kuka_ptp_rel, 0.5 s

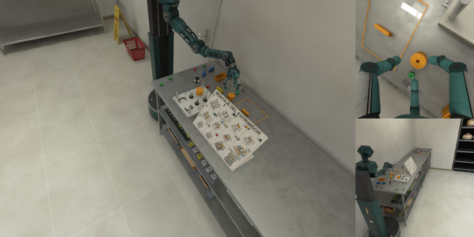R joints -17 59 47 -18 -49 -159, 770 167 114, 32 2 -95, -95 0 -33, 70, tips 0 -43 152, 38 22 153, -37 21 153. Torso joints 646. Base. Camera 1411 -731 1005, -52 33 -79, 50 86 3

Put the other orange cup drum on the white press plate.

PTP_REL {A1 -0.39, A2 1.18, A3 -2.87, A4 0.83, A5 2.65, A6 -1.75}
GRIP(69.7)
